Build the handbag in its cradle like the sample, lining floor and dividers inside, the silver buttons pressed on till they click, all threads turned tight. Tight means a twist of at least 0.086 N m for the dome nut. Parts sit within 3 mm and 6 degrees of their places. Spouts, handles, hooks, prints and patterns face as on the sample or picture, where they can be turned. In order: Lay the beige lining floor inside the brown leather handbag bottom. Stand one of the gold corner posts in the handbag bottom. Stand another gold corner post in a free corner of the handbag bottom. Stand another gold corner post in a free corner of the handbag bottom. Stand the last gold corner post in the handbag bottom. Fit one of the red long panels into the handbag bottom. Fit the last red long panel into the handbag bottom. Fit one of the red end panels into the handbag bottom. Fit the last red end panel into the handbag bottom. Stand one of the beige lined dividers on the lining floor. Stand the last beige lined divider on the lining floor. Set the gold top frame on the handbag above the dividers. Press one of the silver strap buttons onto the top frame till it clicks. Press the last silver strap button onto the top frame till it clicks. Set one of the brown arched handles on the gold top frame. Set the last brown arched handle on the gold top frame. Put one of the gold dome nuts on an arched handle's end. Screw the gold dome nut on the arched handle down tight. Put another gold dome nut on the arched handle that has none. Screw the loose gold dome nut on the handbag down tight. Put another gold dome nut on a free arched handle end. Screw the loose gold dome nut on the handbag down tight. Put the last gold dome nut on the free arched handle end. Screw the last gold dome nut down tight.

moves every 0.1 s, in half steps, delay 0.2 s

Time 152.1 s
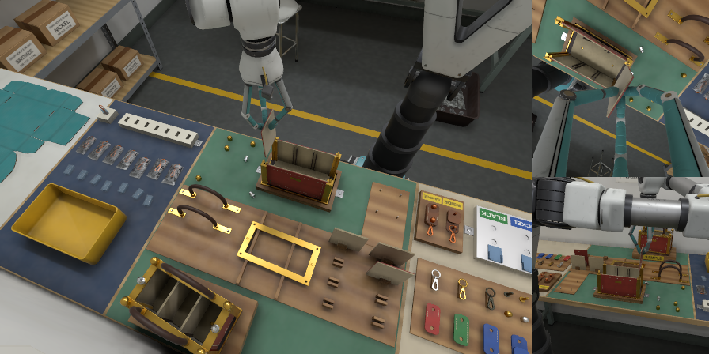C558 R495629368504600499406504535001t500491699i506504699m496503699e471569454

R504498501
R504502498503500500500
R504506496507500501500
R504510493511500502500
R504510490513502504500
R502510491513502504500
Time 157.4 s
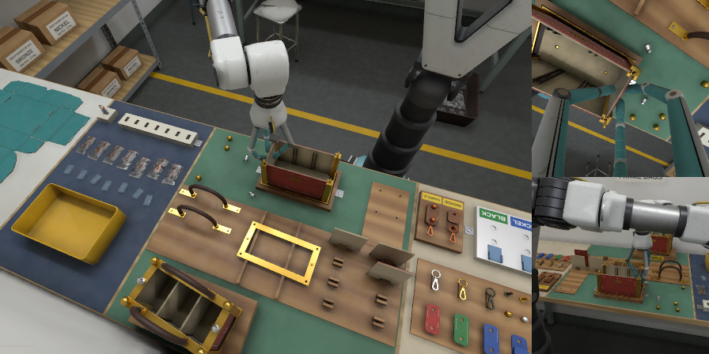C558 R496659368498600501407498535018t500485699i513507699m487508700e471575452

R543406453500480500500
R569426428500476500500t500497500i503502500m497502500
R588458407501476499500
R597484394501478499500i503502500e496532353
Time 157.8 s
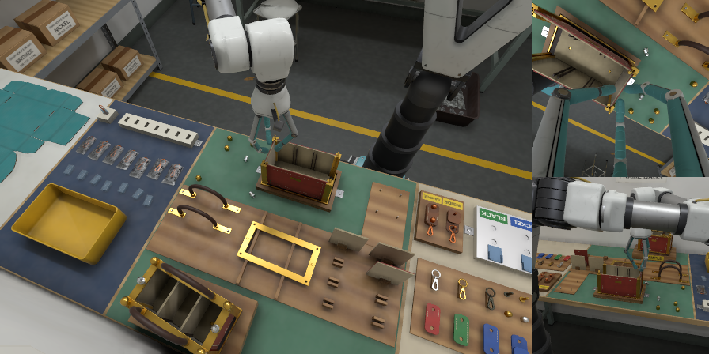C558 R498647366498600500405498531018t500485699i513507699m487508700e470574449

R601502389501480499500
R604508389500480500500
R604512389500480500500
R604512389500480500500
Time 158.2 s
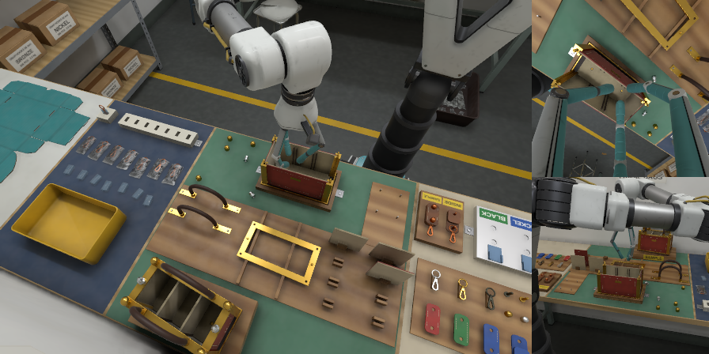C558 R512642350499600501402499518025t500482699i516509700m484509700e469579425

R603512391499482499500
R604512389499482499500
R603512391497482500500
R603512391497480500500
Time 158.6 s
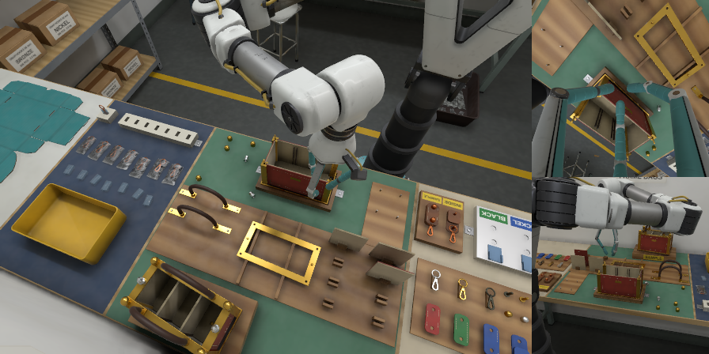C558 R528644332499600501400499507025t500482699i517510700m484509700e475584400

R603512391497480500500
R603512391499480499500
R601512392499482499500
R596512395499482499500
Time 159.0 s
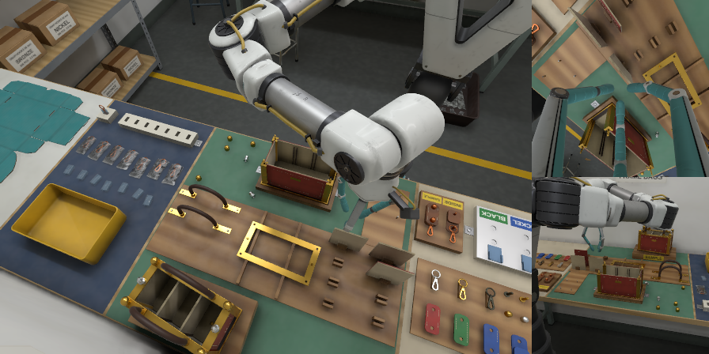C558 R544647314499600501400499497025t500482699i517510700m484509700e486586379

R584510409497484500500
R568508429497488500500
R545504457497492500500
hold
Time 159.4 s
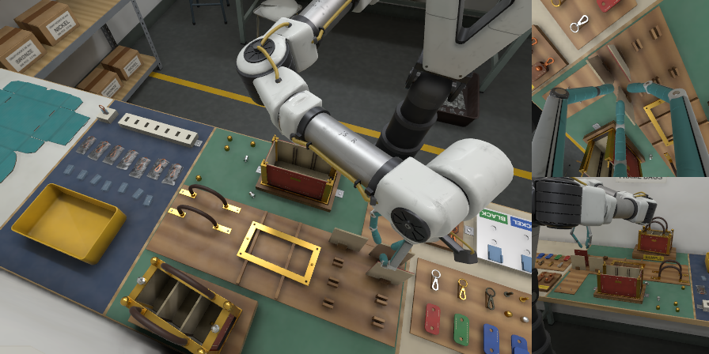C558 R559649297500600501401500487025t500482699i517510700m484509700e500586362

hold
hold
R503498500
R503498500
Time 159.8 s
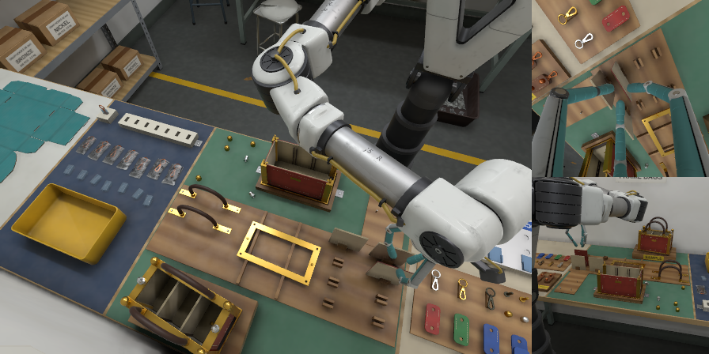C558 R564650291500600500401500484025t500482699i517510700m484509700e505586357

R503506500
R503518500
R503536503
R503554503
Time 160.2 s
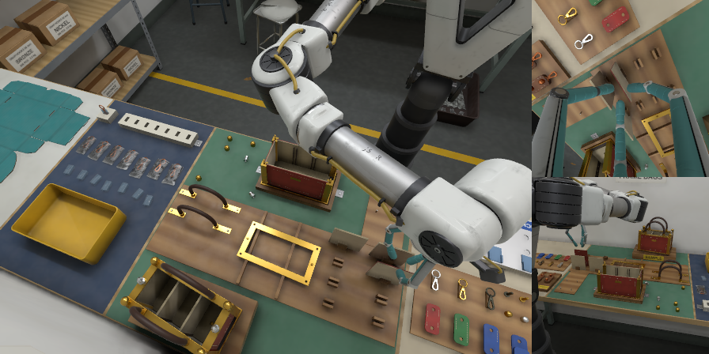C558 R564651291500600500401500484025t500482699i517510700m484509700e505587357

R503560503
R503554500
R503538500
hold
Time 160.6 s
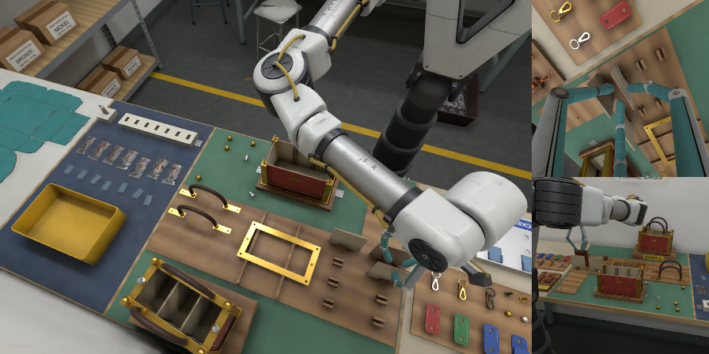C558 R564658291500600500401500483025t500482699i517510700m484509700e505590358

hold
hold
R501498501t500504500i496497500m505497500
hold
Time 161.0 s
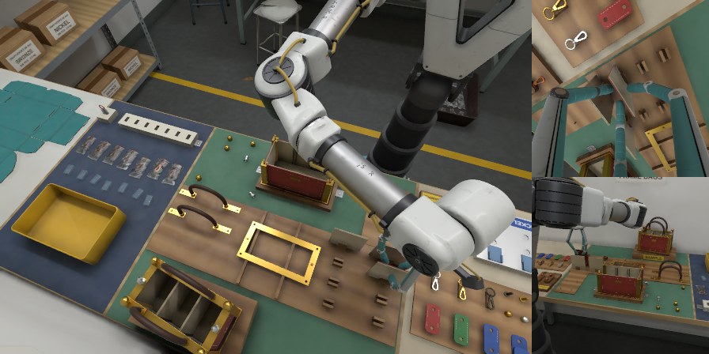C558 R564662291500600500401500484025t500482699i517510700m484509700e506592358

Rt500504500i495497500m505497500
Rt500504500i495498500m505497500
Rt500504500i495498500m505497500
Rt500504500i495498500m505497500
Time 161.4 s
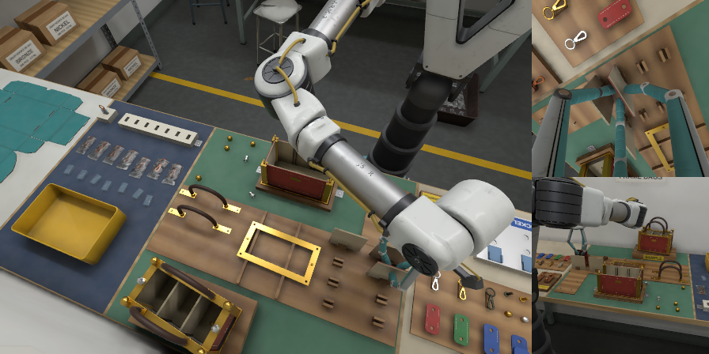C558 R564662291500600500401500484014t500486699i512506700m489506700e506592359

Rt500504501i499500500m505497500
Rt500504500m501500499
Rt500506500
Rt500503499i496497499m504498499
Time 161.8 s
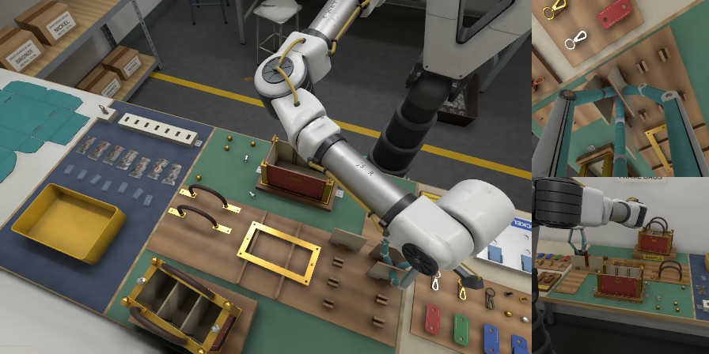C558 R564662291500600500401500484005t500491700i509506700m494503700e506592359

Rt500506497i491494496m510495497
Rt500509496i486491494m514492495
Rt500511495i484491493m515492493
Rt500510496
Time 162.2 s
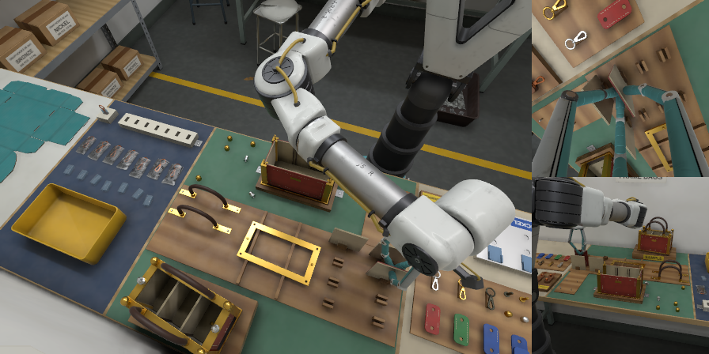C558 R564662291500600500401500484002t500494699i509505700m495502699e506592359

hold
hold
R503480500
R503462500
R503438500500508500500
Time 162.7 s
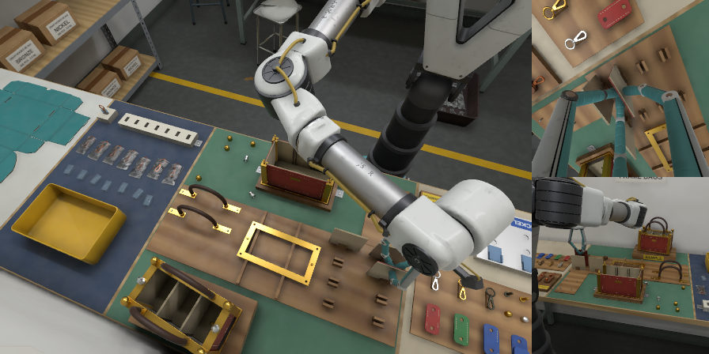C558 R564662291500600500401500484001t500495699i508505700m496502699e506592359

R503424503501518501500
R502416507501532501500
R499416513501540501500
R495422520500546503500
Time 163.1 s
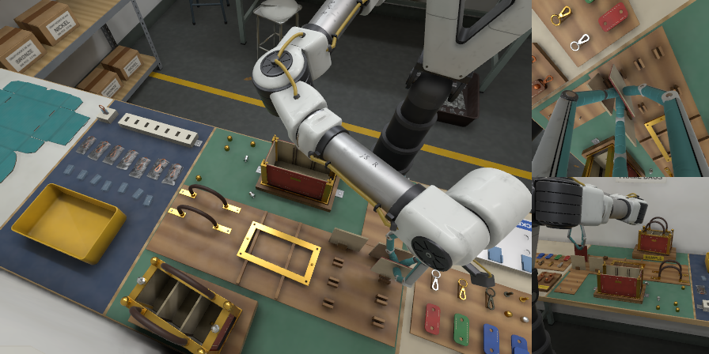C558 R564651291500600500400500491001t500495699i508505700m496502699e505587357

R490428529500548503500e479464508
R486438539500548503500e471456514
R482444549500548503500e460444523
R479456559500548503500e456446530
